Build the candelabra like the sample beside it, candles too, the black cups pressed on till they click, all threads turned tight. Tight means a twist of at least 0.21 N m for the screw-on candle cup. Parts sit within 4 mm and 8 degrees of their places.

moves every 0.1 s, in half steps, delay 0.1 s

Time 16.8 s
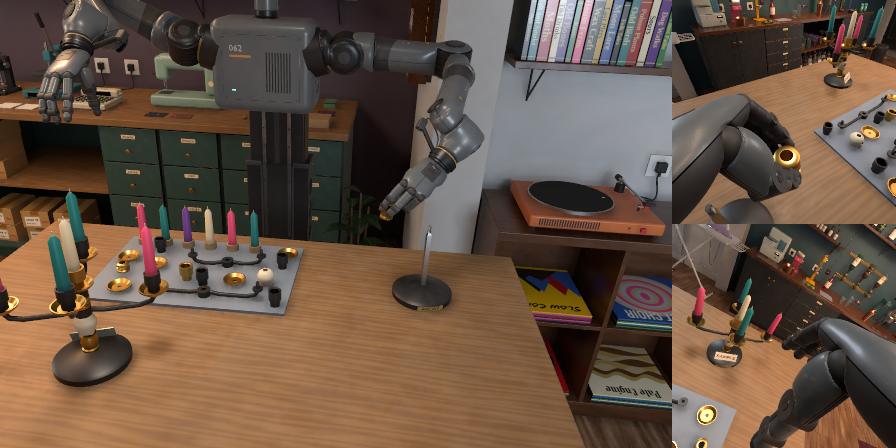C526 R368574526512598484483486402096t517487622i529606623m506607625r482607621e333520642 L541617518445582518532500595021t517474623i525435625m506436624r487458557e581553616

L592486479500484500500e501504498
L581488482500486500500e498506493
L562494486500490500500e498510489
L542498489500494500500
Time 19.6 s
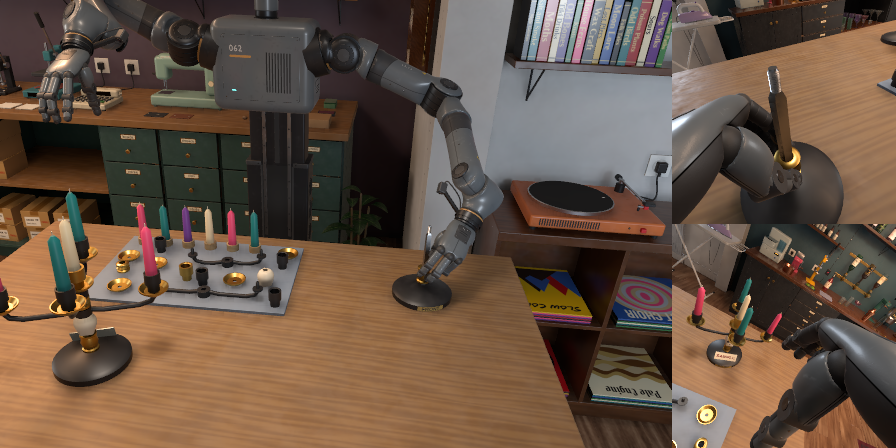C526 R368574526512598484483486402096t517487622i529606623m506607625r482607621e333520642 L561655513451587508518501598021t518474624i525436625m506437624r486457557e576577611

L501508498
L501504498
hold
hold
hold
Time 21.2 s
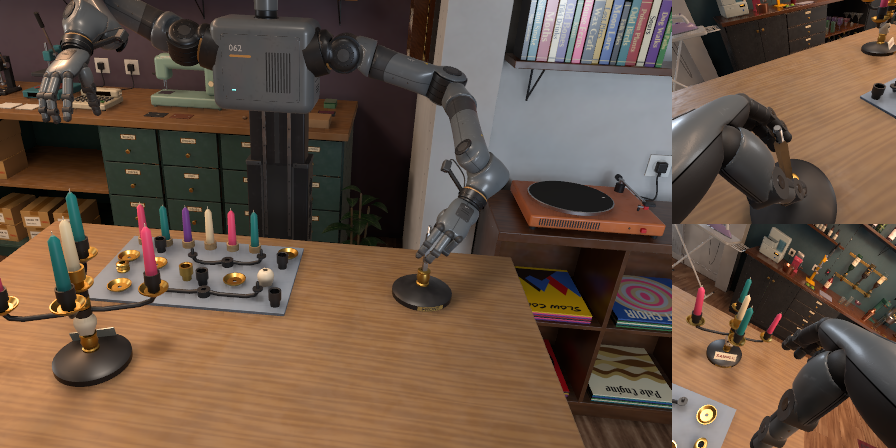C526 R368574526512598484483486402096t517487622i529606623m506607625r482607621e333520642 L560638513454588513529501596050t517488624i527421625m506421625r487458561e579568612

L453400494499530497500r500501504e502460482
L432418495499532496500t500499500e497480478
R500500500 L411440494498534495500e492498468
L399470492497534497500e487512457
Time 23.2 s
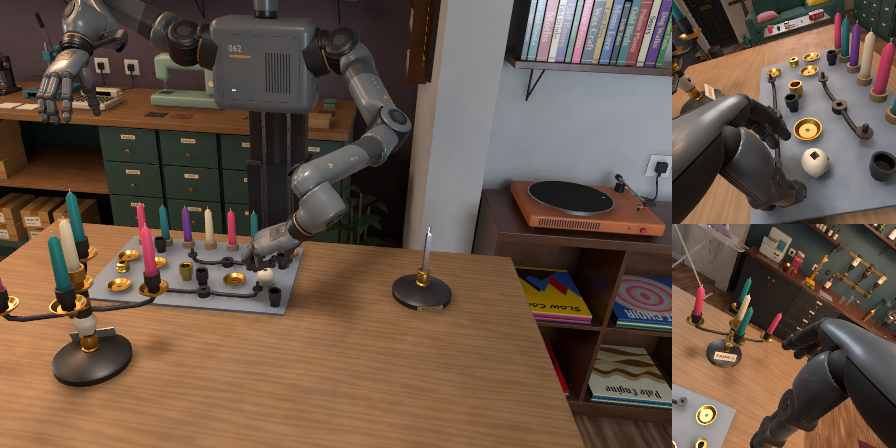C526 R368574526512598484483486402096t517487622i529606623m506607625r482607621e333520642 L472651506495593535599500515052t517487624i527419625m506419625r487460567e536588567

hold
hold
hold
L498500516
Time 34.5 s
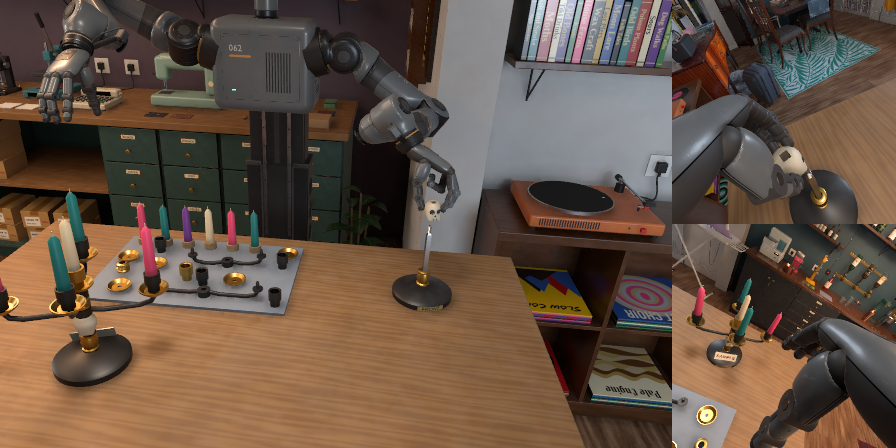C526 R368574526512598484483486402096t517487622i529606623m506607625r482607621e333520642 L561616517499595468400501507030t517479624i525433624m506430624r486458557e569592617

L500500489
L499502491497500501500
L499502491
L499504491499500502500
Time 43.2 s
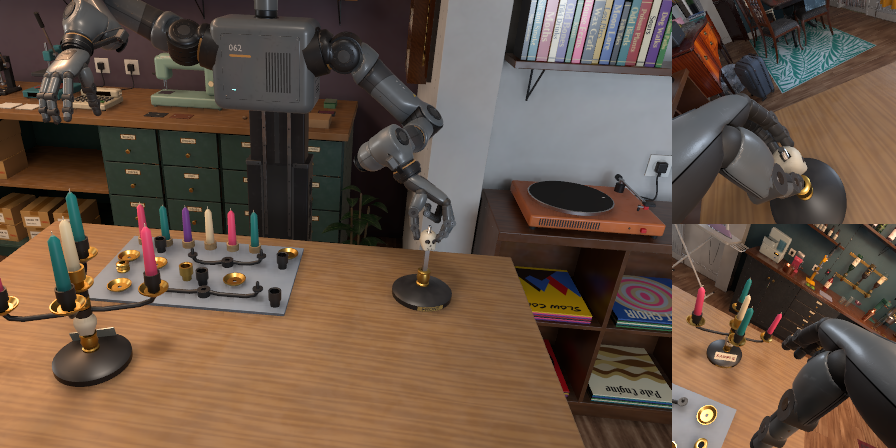C526 R368574526512598484483486402096t517487622i529606623m506607625r482607621e333520642 L560632514496594467400499508030t517479624i525433625m506431624r486458557e566596617

L500508500
L500508500
L500506500
L500506500
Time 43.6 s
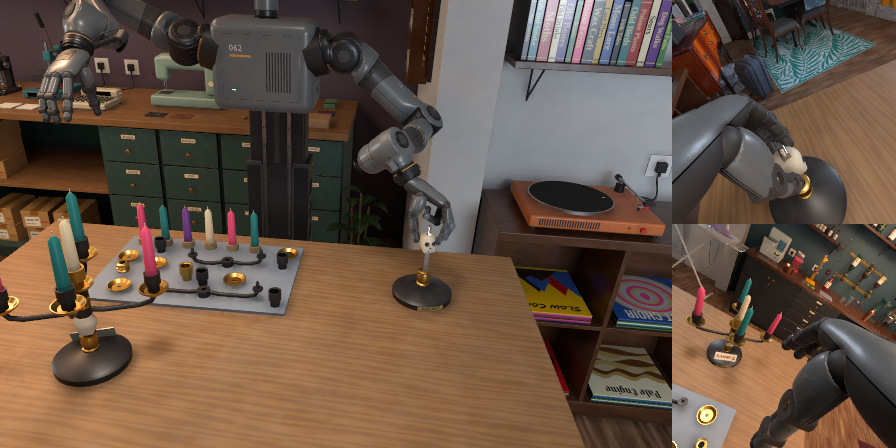C526 R368574526512598484483486402096t517487622i529606623m506607625r482607621e333520642 L560634514496594467400499508030t517479624i525433625m506431624r486458557e566597617

L500506500
L500506500
L500506500
L500506500
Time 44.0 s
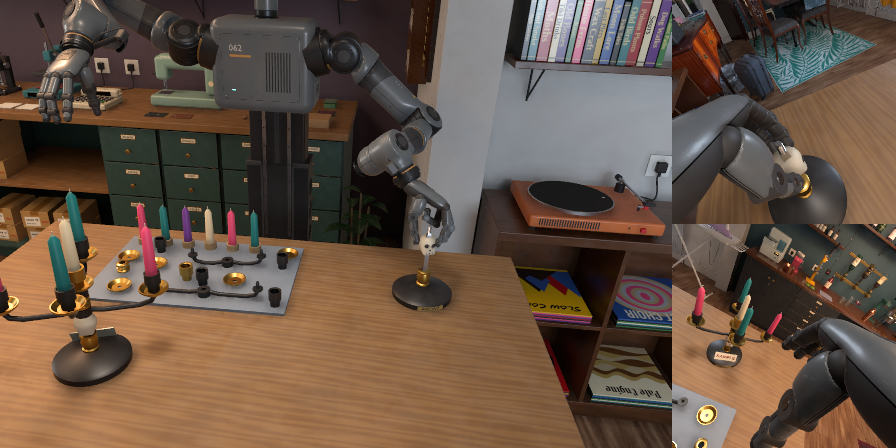C526 R368574526512598484483486402096t517487622i529606623m506607625r482607621e333520642 L560635514496594467400499508030t517479624i525433625m506431624r486458557e565597617

L500506500
L500506500
L500506500
L500506500
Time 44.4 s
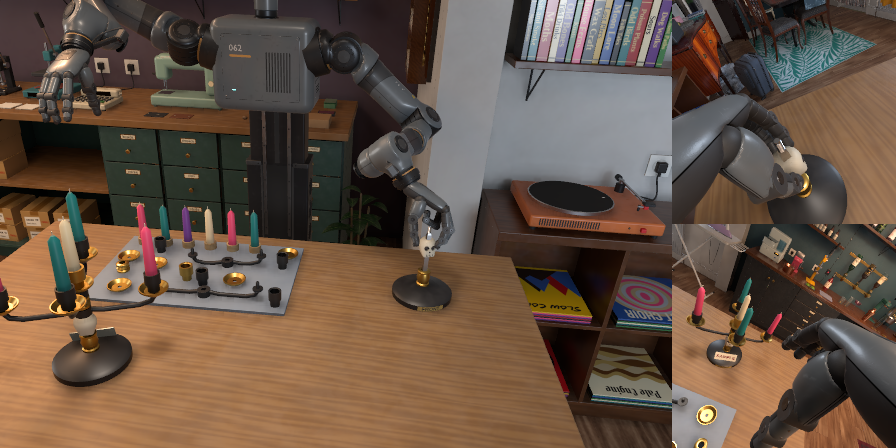C526 R368574526512598484483486402096t517487622i529606623m506607625r482607621e333520642 L560637514496594467400499508030t517479624i525433625m506431624r486458557e565597618

L500506500
L500506500
L500506500
L500504500
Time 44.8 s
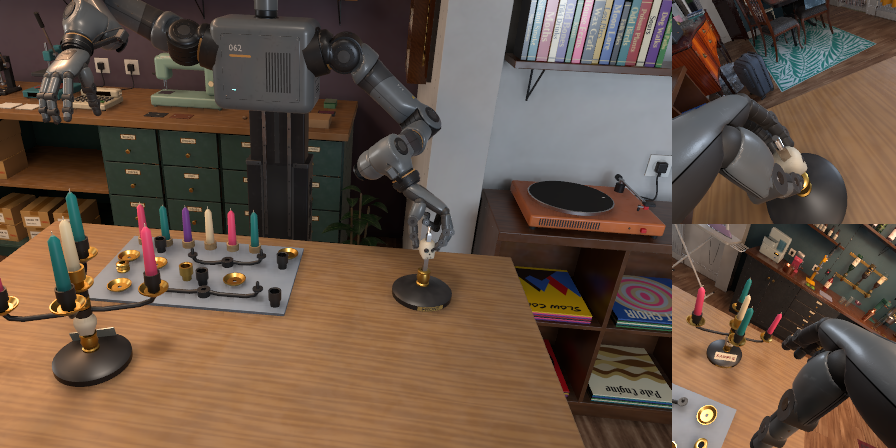C526 R368574526512598484483486402096t517487622i529606623m506607625r482607621e333520642 L560638514496594467400499508030t517479624i525433625m506431624r486458557e565598618

hold
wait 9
Lt500483496
hold
hold
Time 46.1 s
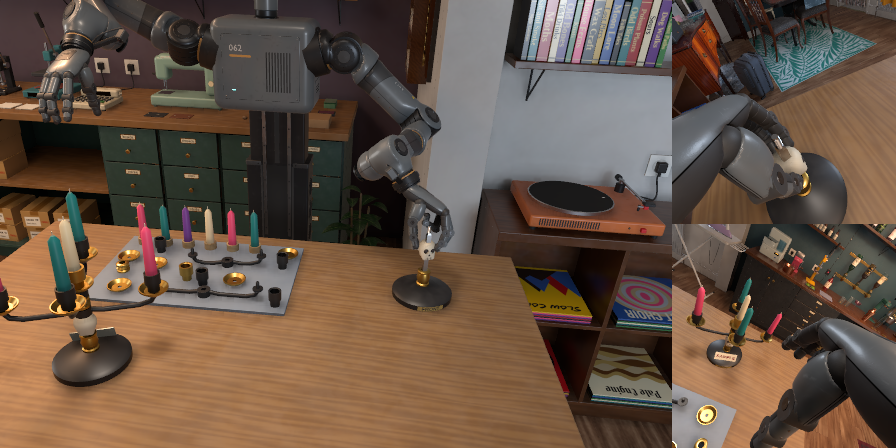C526 R368574526512598484483486402096t517487622i529606623m506607625r482607621e333520642 L560638514496594467400499508030t517479624i525433625m506430624r486458557e565598618

L500516500
L500530500501500498500
L500532500
L500526500
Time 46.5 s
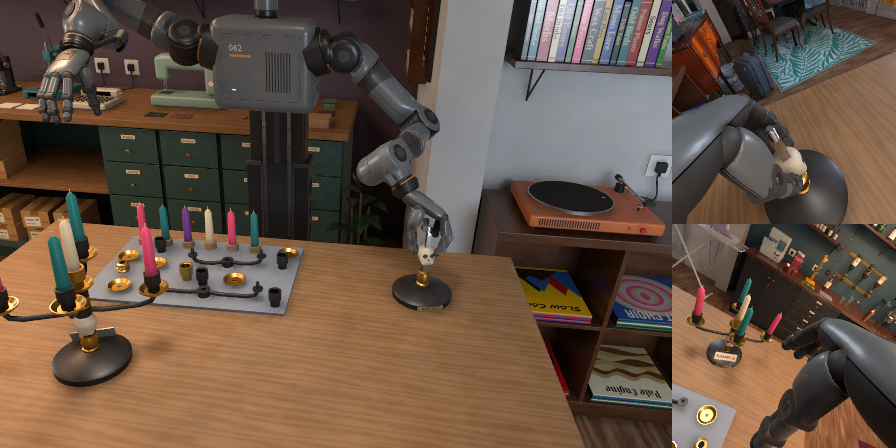C526 R368574526512598484483486402096t517487622i529606623m506607625r482607621e333520642 L560642514497594467400499508030t516479624i525433625m506430624r486458557e564599618

L500522500
L500516500
L500508500
Lt503483496
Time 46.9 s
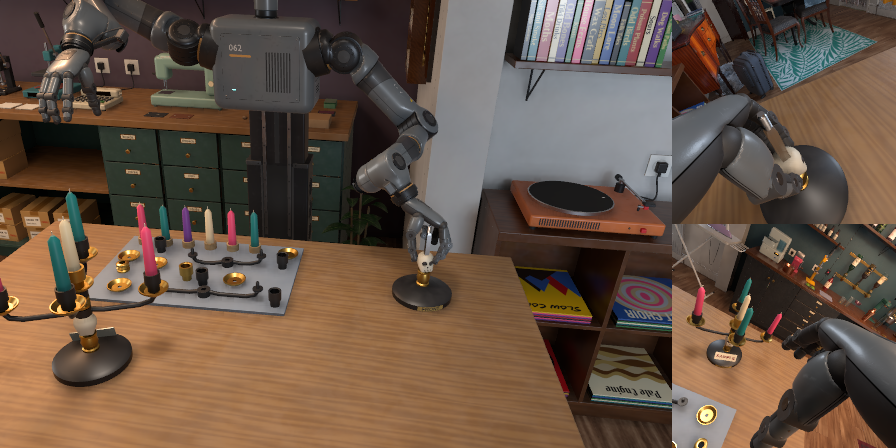C526 R368574526512598484483486402096t517487622i529606623m506607625r482607621e333520642 L560647514497594467400499508030t516479624i525433625m506430624r486458557e563600618

hold
hold
L500502500t501492499i500502500m500505499
Lt499500500i500501500m500500501
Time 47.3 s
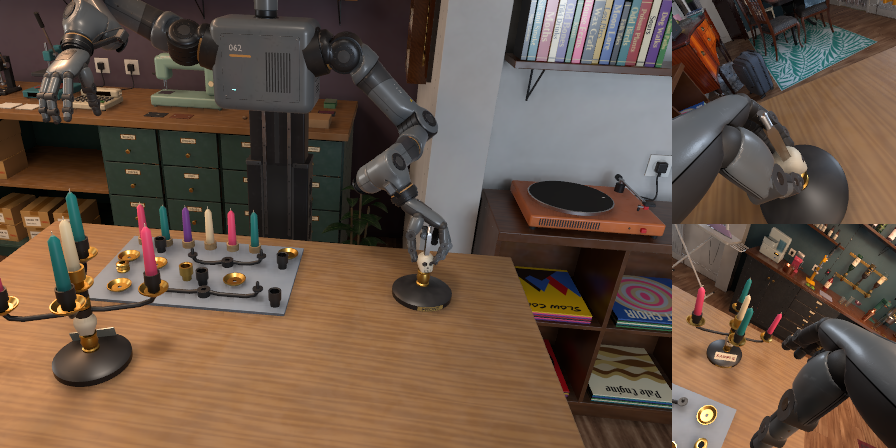C526 R368574526512598484483486402096t517487622i529606623m506607625r482607621e333520642 L560647514497594467400499508031t517479624i525433625m506430624r486458557e563600618

Lt499501500i500499500m500499500
L500498500t499501500i500499500m500499500
L501484504t500502500i500498500m500498500
L499466515t500502500i500497500m500497500
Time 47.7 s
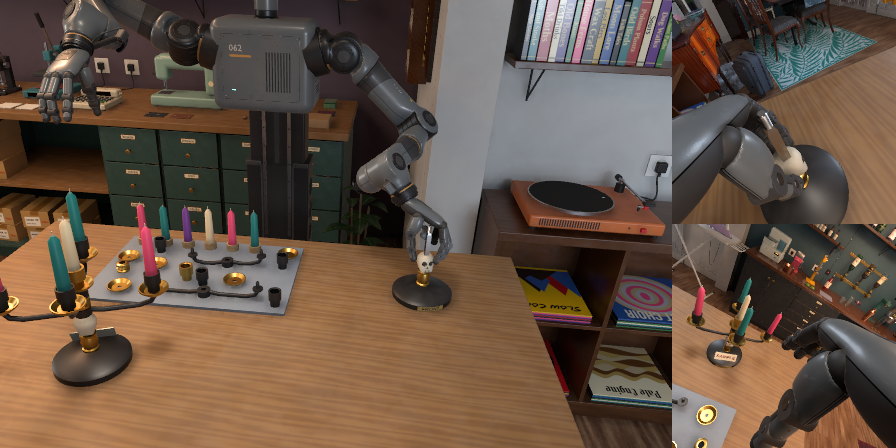C526 R368574526512598484483486402096t517487622i529606623m506607625r482607621e333520642 L560645514497594467400499508035t516481624i526431625m506428624r486458557e563600619

L489450530500510500500t500504500i501492500m500494500r500501504e523476525
L476444544503520499500t500503500m500496500r500501505
L453448555505528498500t500501500r500501505
L433460557507534498500r500501505
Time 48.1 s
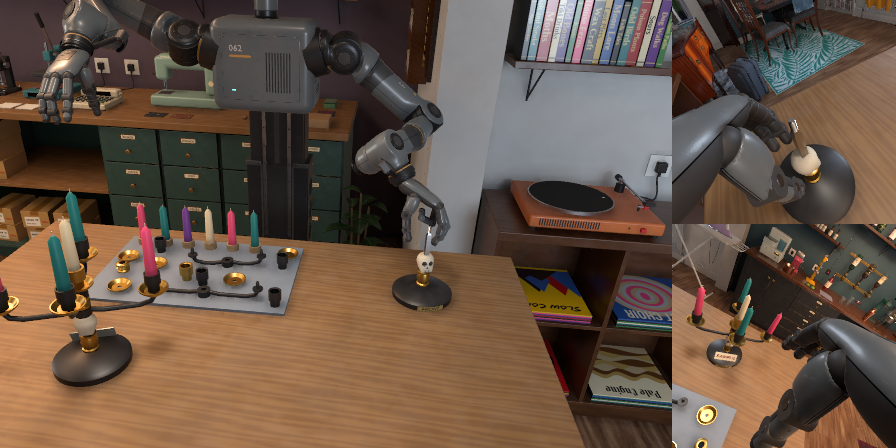C526 R368574526512598484483486402096t517487622i529606623m506607625r482607621e333520642 L556636521494595468402500517044t516484624i526424625m506423624r487459561e567596624

L419474548507536498500r500501505e515478529
L413486537507536498500e511484512
L410498528507536498500e506490496
L410504519507538498500
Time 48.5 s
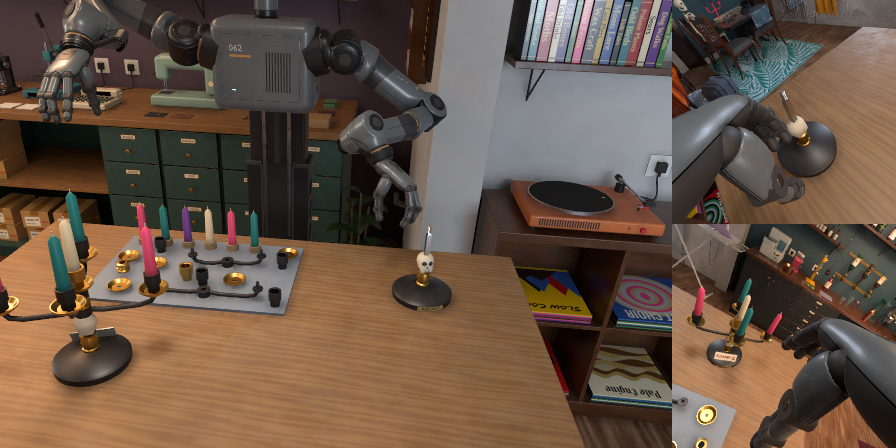C526 R368574526512598484483486402096t517487622i529606623m506607625r482607621e333520642 L538631531488596476410500543044t516484624i526423625m506423624r487460566e570592630

L411506511506538496500
L411508505506536496500
L411512498505536498500
L413514495505536498500e488512456
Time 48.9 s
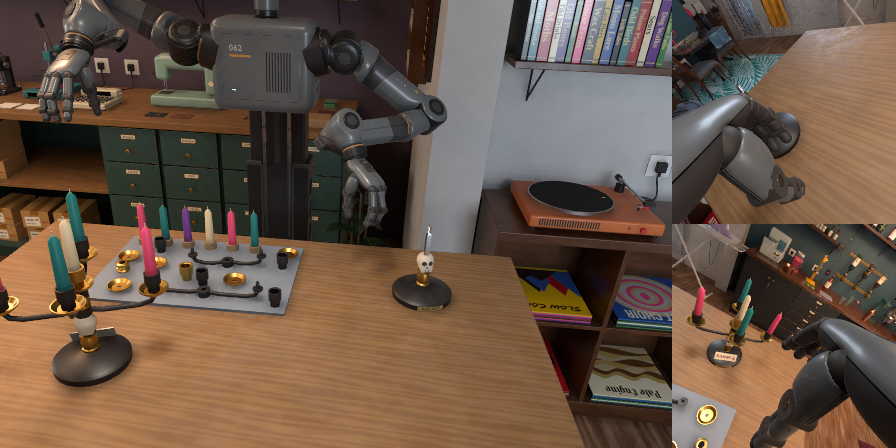C526 R368574526511598484483486402096t517487622i529606623m506607625r482607621e333520642 L519633534486598484425500566044t516484624i526423625m506423624r487460566e569593625

L416516492503536497500e486512450
L415516487504538495500
L417516483504538495500
L418516480504536495500
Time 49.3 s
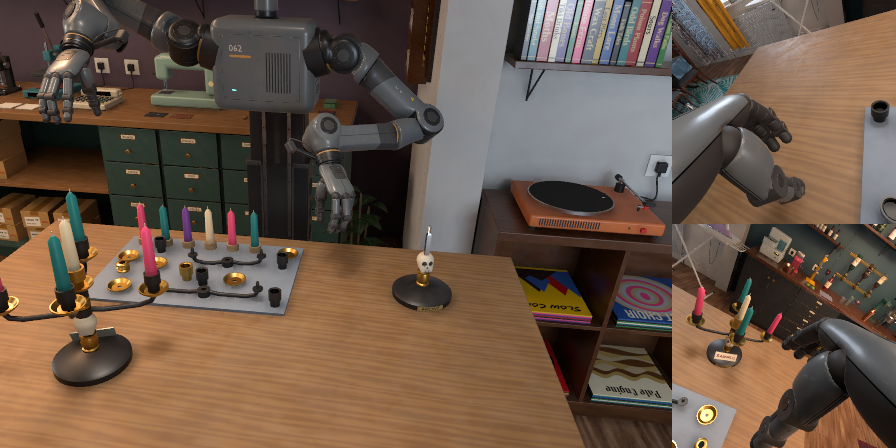C526 R368574526511598484483486402096t517487622i529606623m506607625r482607621e333520642 L500636531486599491446500584044t516484624i526423625m506423624r487460566e566596614

L419518476503536497500
L418518473501536496500
L420518470502536494500
L420520468502536494500e461504442
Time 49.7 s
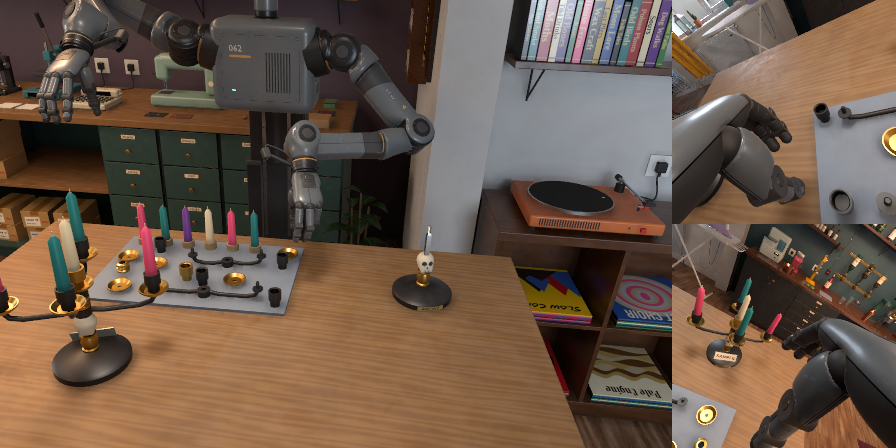C526 R368574526511598484483486402096t517487622i529606623m506607625r482607621e333520642 L483640526489599496470500595044t516484624i526423625m506423624r487460566e558600602

L420520463499538496500e459500441
L418520461499538496500e454502444
L417522458499536496500e448500443
L417522454499536496500
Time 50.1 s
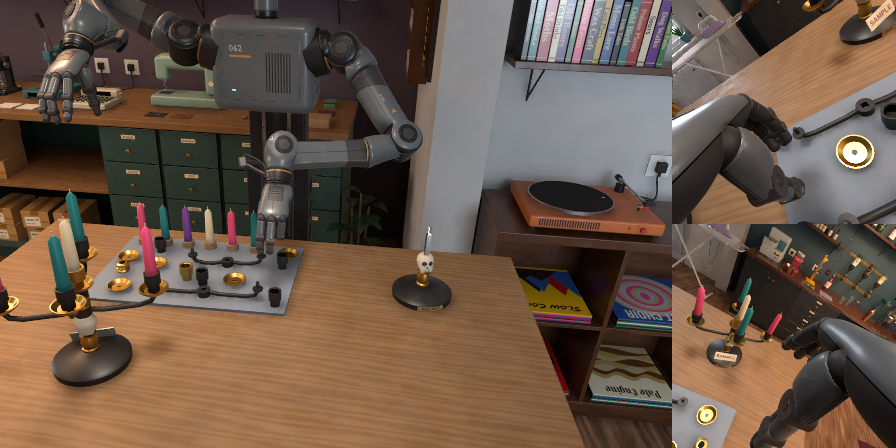C526 R368574526511598484483486402096t517487622i529606623m506607625r482607621e333520642 L465645518493600500497500600044t516484624i526423625m506423624r487460566e549601589

L418524450499536496500
L419524446498534495500
L428524447498530495500
L440522453499524497500
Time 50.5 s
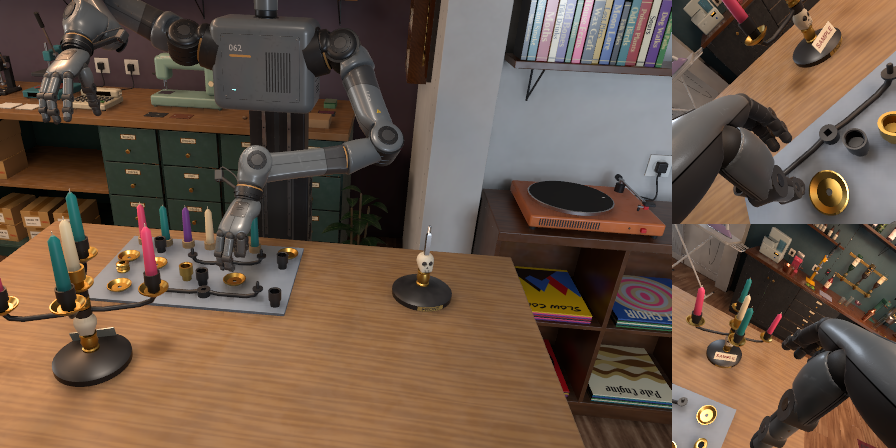C526 R368574526511598484483486402096t517487622i529606623m506607625r482607621e333520642 L446651505499600501526500597044t516484624i526423625m506423624r487460566e532600574

L457518466498516499500
L471516475498510499500
L486510486
hold
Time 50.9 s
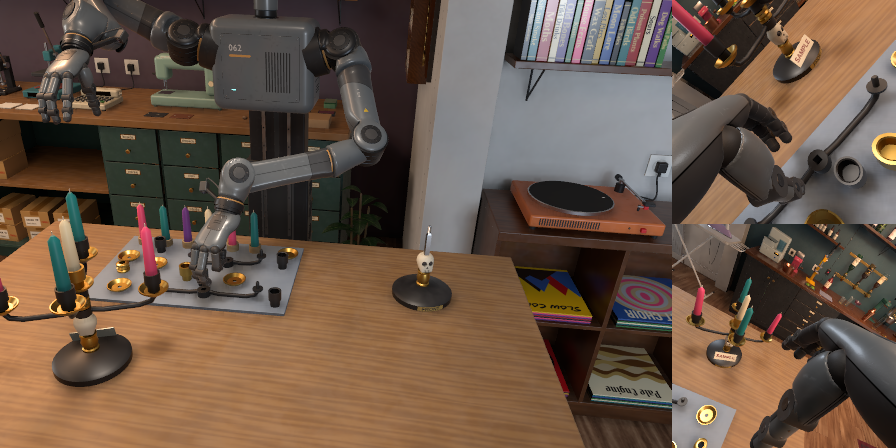C526 R368574526512598484483486402096t517487622i529606623m506607625r482607621e333520642 L439654499501600500534500594044t516484624i526423625m506423624r487460566e525599571

L502500501499500502500
hold
L499502502t501497500i500503500m500503500
L490518503t501496500i500502500m500501500
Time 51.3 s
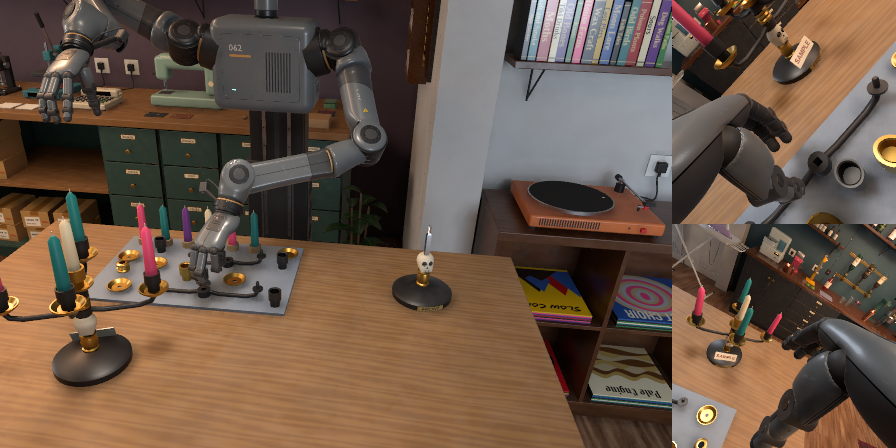C526 R368574526512598484483486402096t517487622i529606623m506607625r482607621e333520642 L439654500500600500535500594043t516483624i526424625m506424624r487460566e524599571

L481536506t501491498i500504499m500503499r500500498
L478544507t500499500i500501500m500501500r500500501
L480540508r500500501e478508503
L487534506e485506501
